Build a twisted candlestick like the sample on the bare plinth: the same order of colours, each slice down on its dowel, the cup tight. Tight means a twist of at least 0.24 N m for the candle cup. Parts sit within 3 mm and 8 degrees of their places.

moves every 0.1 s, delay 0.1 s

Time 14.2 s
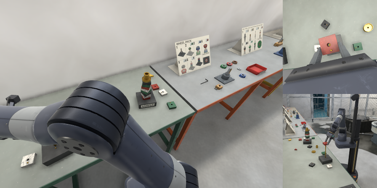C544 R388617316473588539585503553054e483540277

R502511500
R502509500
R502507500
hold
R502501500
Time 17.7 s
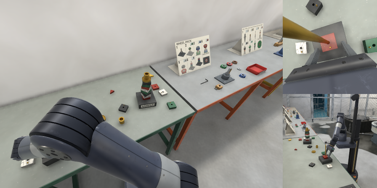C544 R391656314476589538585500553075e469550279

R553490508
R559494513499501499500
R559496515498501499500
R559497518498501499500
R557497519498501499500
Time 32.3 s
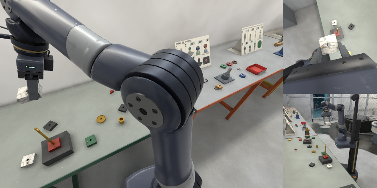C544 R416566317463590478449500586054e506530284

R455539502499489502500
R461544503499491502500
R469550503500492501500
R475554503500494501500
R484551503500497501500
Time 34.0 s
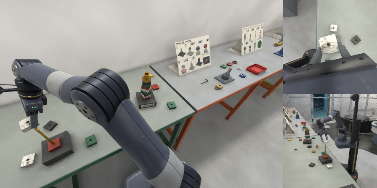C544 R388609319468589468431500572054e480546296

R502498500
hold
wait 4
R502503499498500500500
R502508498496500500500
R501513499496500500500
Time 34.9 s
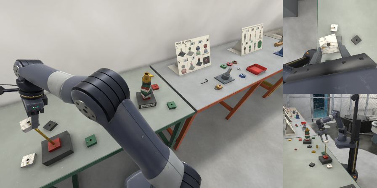C544 R389610319468589467431502572054e480547296

R501515499
R502515500
R501513500
R501511500
R501510500
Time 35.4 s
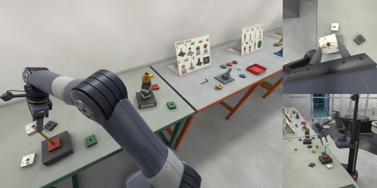C544 R388619319468588464431504572054e478549298

R502508500
R502507500
R502504501
hold
hold
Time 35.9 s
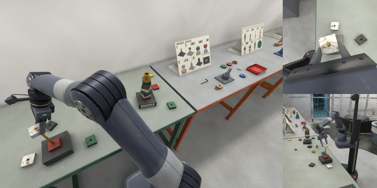C544 R388623319468588464431504572054e478549298

R502504500503500500500
R502512499505500500500
R501523499
R501533500
R501540500501500500500
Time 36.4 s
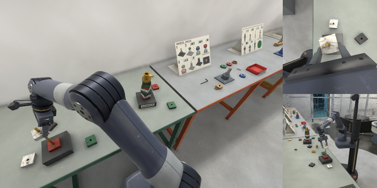C544 R388630319468589468431501572054e477550298

R502540500
R502539499
R502535500
R501526500
R502518500
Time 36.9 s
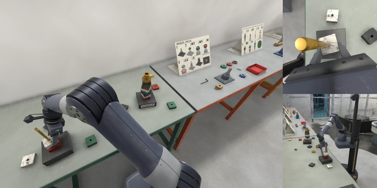C544 R388652319468589469431500572054e472556300

R502511500500500500500
R502508500
hold
hold
R501501500501500499518
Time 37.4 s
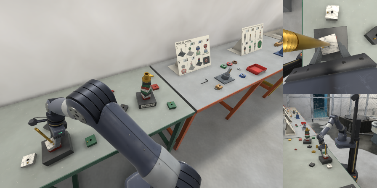C544 R388656319467589468431500572054e469559302

R501500500
hold
hold
hold
hold
hold
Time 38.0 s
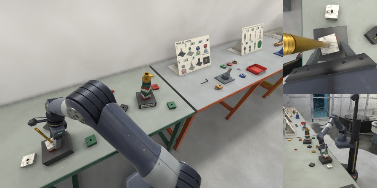C544 R388656319468590469431500572072e469559302

R504492502
R507485505500501500503
R511482510500507500500
R514482515500514500500
R516487519500522500500
R517493521500529500500
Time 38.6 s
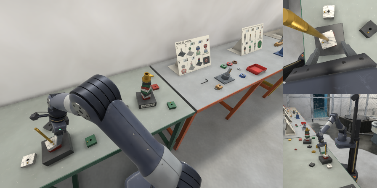C544 R393649324464590474442500582075e477552301

R518497522501532499500
R518498522501532499500
R519500522501532498500
R519500522500532498500
R519501522500532498500
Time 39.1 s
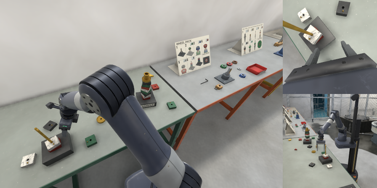C544 R401648335458590496491500600075e483546299

R519501521500532498500
R519502520500532498500
R519501520500532498500
R520502520499533498500
R520502520499532499500
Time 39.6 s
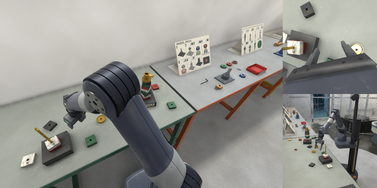C544 R412650348468592521555500583075e486543298

R521502520499532499500
R521502519499533499500
R520502518499533499500
R520503518500532500500
R521503519500533500500
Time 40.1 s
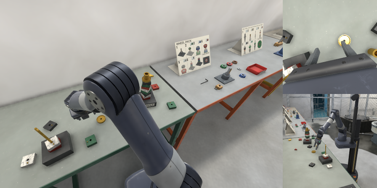C544 R423651359487593533593500537075e485545300

R521503518500533500500
R521503517501532500500
R521503517502532500500
R521503517502532500500
R521504517501532499500
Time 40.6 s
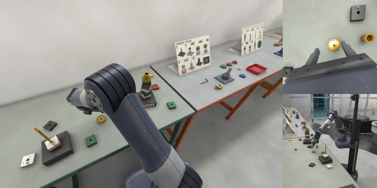C544 R434653369509593536597500477075e482550305

R521503516502532499500
R521503516502533499500
R521504515502532499500
R521504515502532498500
R520504514502532498500
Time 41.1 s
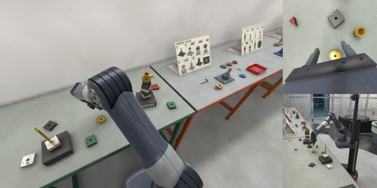C544 R445656377530591527567500426075e479558314

R520504514501532498500
R520504513501532498500
R520505513501532498500
R519505513501531499500
R519505513500531499500
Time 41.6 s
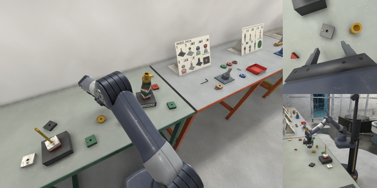C544 R454658384543590507518499402075e479567323

R517506511500528499500
R515506509500524500500
R511505506500517500500
R508504503500510500500
R504502500500505500500
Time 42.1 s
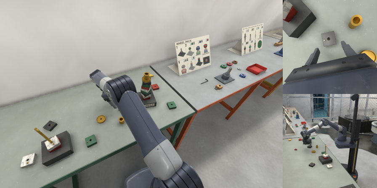C544 R462662390543589485469499405075e482579334

hold
R501499500
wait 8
R501500499
hold
R501499499
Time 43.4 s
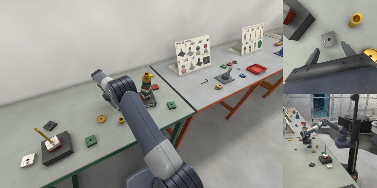C544 R462662390542589484467499406075e483579335

hold
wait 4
R504505498
R507512497
R509516497
R510518497
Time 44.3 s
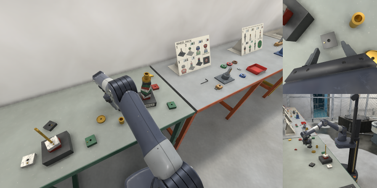C544 R465667389543589484467499406075e483579335

R509515497
R507511497500500500460
R504506498500500500460
R502503499500500500460
R501500499501500500460
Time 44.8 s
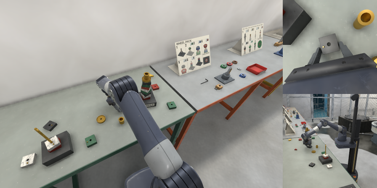C544 R467672388543589484466499406054e484580336

R501499499501500500460
R501500499500500500490
R501500499500500500490
R501500499500500500490
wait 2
R501493499
R500485498500498500500
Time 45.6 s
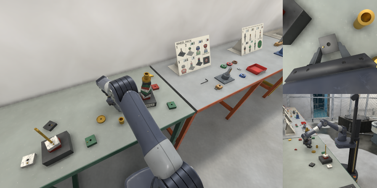C544 R467672388543589484466500406054e483580336

R495478495500490501500
R490476491500480501500
R486476489500473500500
R483477487500470500500
R482479486500469501500
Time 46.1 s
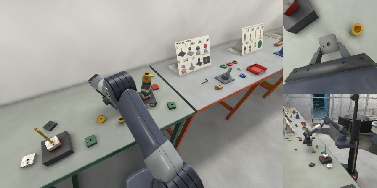C544 R462662385545589499498499400054e482570329

R482481486500469501500
R482482486499469502500
R482482486499469502500
R482482486499469502500
R480483485499469502500
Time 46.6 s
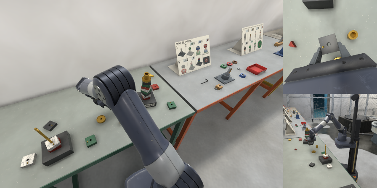C544 R452652377536591523554500416054e482556315

R480483485498470502500
R481483484498469501500
R481483484498469501500
R480484484498469501500
R480484483498469501500
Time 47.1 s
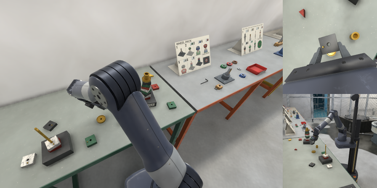C544 R440644369516592535592499460054e486546304

R480484483499469501500
R480484483499469500500
R480485482499468500500
R480485483499469500500
R481484483500469500500
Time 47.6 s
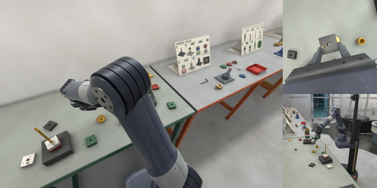C544 R428635360492593535597500523054e492539295

R480484482500468500500
R480484481500468501500
R481485482501469501500
R481485482501469501500
R481485481501468501500
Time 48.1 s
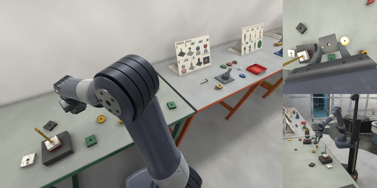C544 R416627350472593525567500574054e495536292

R481486481501468502500
R481485480501468502500
R482485480500469502500
R482486480500469502500
R482486480500468503500
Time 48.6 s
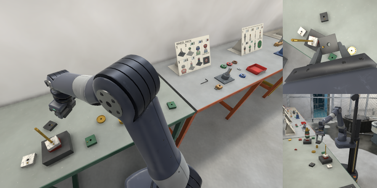C544 R406621340461592508520500598054e495536291

R482486480500468503500
R483486480500468502500
R484487480500468502500
R484487480499468502500
R484487480499469502500
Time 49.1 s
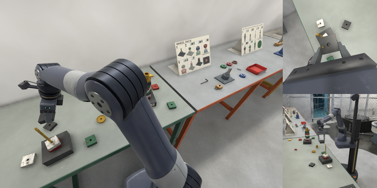C544 R396613328461590480456500590054e488541295

R485488480499469501500
R487490482499472501500
R489492485499476501500
R493496490500483501500
R496499493500490500500
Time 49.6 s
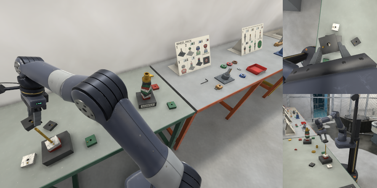C544 R389609320472589464421500561054e479549298

R499499497500496500500
R501499499
hold
hold
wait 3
R501503499498499500500
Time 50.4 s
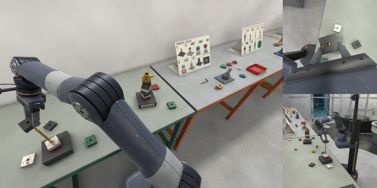C544 R388609319475589462417500556054e476551299

R501507499496498500500
R501513500496499500500
R502516500
R502515499
R501511500500500500500
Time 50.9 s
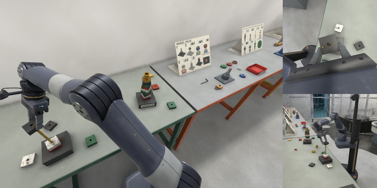C544 R388616319475587458417503555054e475553300

R501510500
R501510500
R501509500
R501508500
R501504501
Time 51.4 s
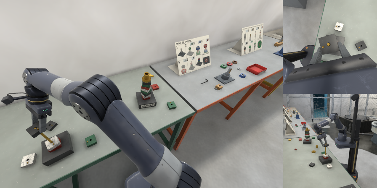C544 R388622319476587458417503555054e473555301

hold
hold
R501505499503500501500
R501514499505500501500
R501527499
R501538499
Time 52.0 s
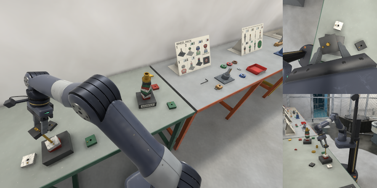C544 R388627319475589462416500555054e473555300

R501543500
R502540500
R502532500
R502522500
R501513499
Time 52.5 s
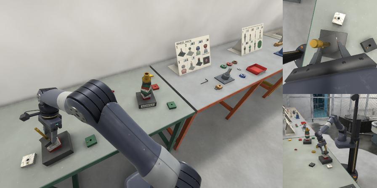C544 R388647319475589462416500555054e469560303

R501509499
hold
R502501500
hold
hold
R501501500501500499518
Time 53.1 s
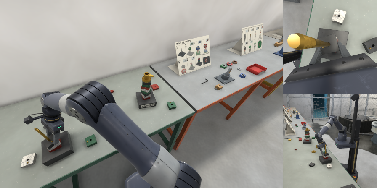C544 R388651319474589461416500555054e468561303

R501500500
R501499499
hold
hold
hold
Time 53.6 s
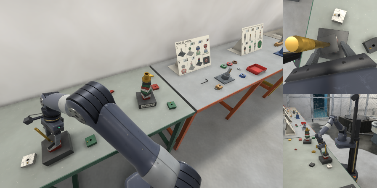C544 R388651319475589462416500555072e468561303

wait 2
R503492503
R506485506500501500503
R511481507500507500500
R516483506500513500500
R520489505501522499500
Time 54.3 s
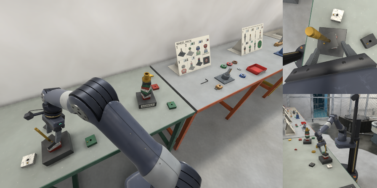C544 R392645322472589465422500563075e473555302

R523497502502529498500
R524503500503531497500
R525506499503531497500
R524507499502531496500
R525507499501532496500
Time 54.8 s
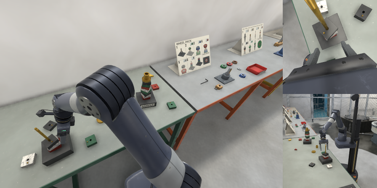C544 R403646323463592485463500593075e483545296

R524508498501532497500
R524509498500532499500
R524510498500532501500
R524510498501532502500
R523510498501530503500
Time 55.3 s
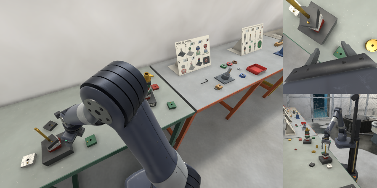C544 R417652322464592511528500596075e491538288

R521510498501529503500
R520509499502527503500
R519509499502525503500
R519510499502525503500
R519511500501525502500
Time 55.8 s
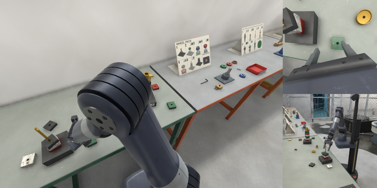C544 R427658321469590531570499571075e491536284

R518511500501523501500
R513510501501518501500
R508508501501511501500
R504504501500505500500
hold
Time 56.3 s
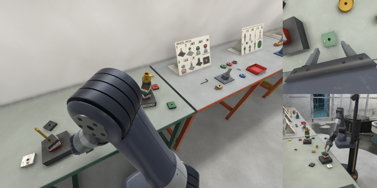C544 R433662322477589540587500550075e487538283

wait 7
R501500501
hold
hold
hold
hold
hold
hold
R500506502
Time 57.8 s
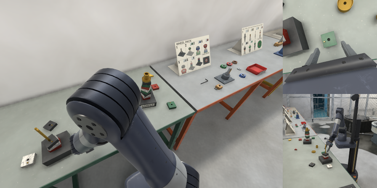C544 R432663322478589540587500549075e487538283

R498512505
R496516507
R496518508
R497516507
R498511505500500500460
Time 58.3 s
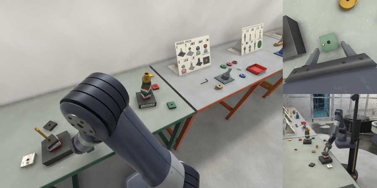C544 R431670325478589540587499549075e481543286

R499506503500500500460
R500502502500500500460
R501500501500500500460
R501499500500500500460
R501499500500500500490
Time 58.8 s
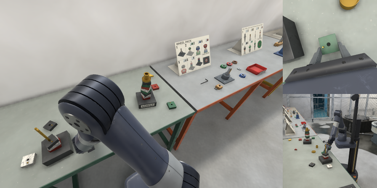C544 R430673326478589540587499549054e478545288

R501499500500500501490
R501499500500500501490
hold
hold
R501492500
R500483500
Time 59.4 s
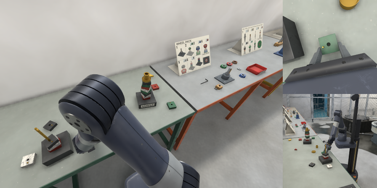C544 R430672326478589540587500549054e479544288

R500469499500498500500
R498456499501496500500
R494448499500491500500
R489445499499485499500
R485447499499479499500
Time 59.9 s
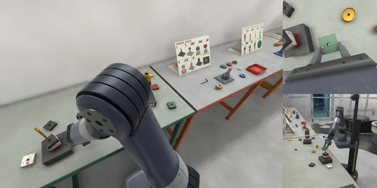C544 R428652326474589537582500558054e491536284

R483451498499475499500
R481457497498472498500
R480463497498471497500
R479468497499469497500
R481472497499469497500
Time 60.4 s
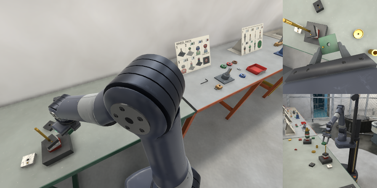C544 R416627324464592516539500592054e503531281

R481476496499469497500
R480478496500468498500
R480481497500468499500
R481482497500468501500
R481484497500468502500
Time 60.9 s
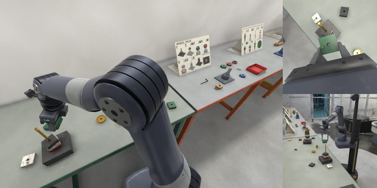C544 R405616322464593493480500598054e496535287

R481485497499469503500
R481487497498469503500
R481489497498469504500
R481491496498468504500
R483493496497469503500
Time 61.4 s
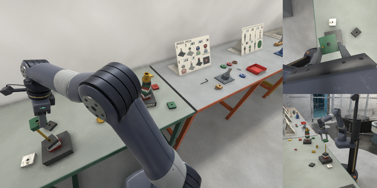C544 R394609320470590470429500570054e484544295

R485496497498472502500
R487498498498476501500
R492501498499483501500
R496503499500490501500
hold
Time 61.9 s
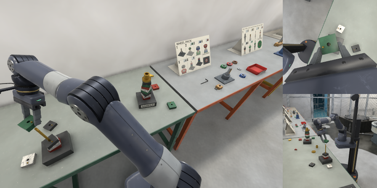C544 R388609319482589458408500539054e473556301

R501500499500499500500
hold
hold
R501498500
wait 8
R501498499
hold
hold
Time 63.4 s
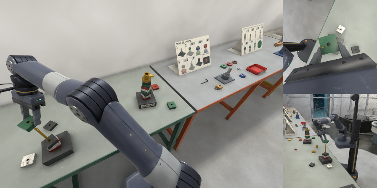C544 R388609319483589458407500537054e471557301

hold
R502503500498500499500
R502508500496500498500
R501513500
R501516499
R502514499
